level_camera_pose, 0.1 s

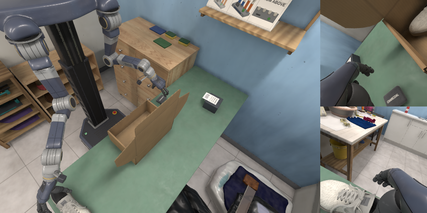R -392 891 96, 29 93 -21, -59 1 -81, 91, tips 15 -6 125, 21 99 126, 4 101 126, -13 101 122, -28 102 103. L 69 868 799, 15 96 23, -84 0 54, 96, tips 15 12 123, 23 -106 124, 6 -106 125, -10 -40 66, -21 -39 60. Base. Camera 1769, 7 79 60, 100 -8 0
R402723274529593479441501419091t500500500i500500500m500500500r500500500l500500500 L517717450515596523416500554096t500500500i500500500m500500500r500500500l500500500 B500500500

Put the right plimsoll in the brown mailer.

R404730273529593479440501420084t500505500i500496500m500496500r500496500l500498501 L517717450514596523416499555096i499500500
